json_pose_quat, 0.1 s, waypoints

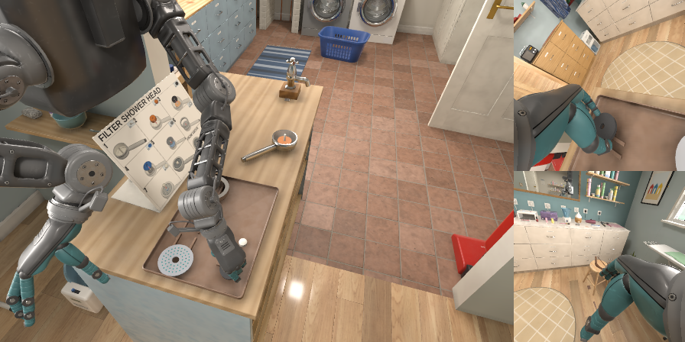R 312 -455 267, 32 -24 -92, -50 -86 5, 96, tips 15 -12 123, 21 106 124, 4 106 125, -13 107 122. L 477 -193 31, -1 21 -98, -85 51 12, 34, tips 15 -11 124, 15 -76 125, 7 -44 68, -10 -41 60. Base. Camera 696 -547 784, -27 67 -69, 93 38 0
{"right": {"position": [0.312, -0.455, 0.267], "rotation": [0.078, 0.946, -0.249, 0.190], "gripper": 0.096, "thumb": [0.015, -0.012, 0.123], "index": [0.021, 0.106, 0.124], "middle": [0.004, 0.106, 0.125], "ring": [-0.013, 0.107, 0.122]}, "left": {"position": [0.477, -0.193, 0.031], "rotation": [0.047, -0.487, 0.867, 0.095], "gripper": 0.034, "thumb": [0.015, -0.011, 0.124], "index": [0.015, -0.076, 0.125], "middle": [0.007, -0.044, 0.068], "ring": [-0.010, -0.041, 0.060]}, "base": [0.000, 0.000, 0.000]}

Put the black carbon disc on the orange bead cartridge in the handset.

{"right": {"position": [0.313, -0.455, 0.267]}, "left": {"position": [0.478, -0.189, 0.046], "rotation": [0.041, -0.483, 0.870, 0.094], "gripper": 0.020, "thumb": [0.015, -0.016, 0.124], "index": [0.015, -0.071, 0.125], "middle": [0.007, -0.044, 0.069], "ring": [-0.010, -0.041, 0.059]}, "base": [0.000, -0.001, 0.000]}
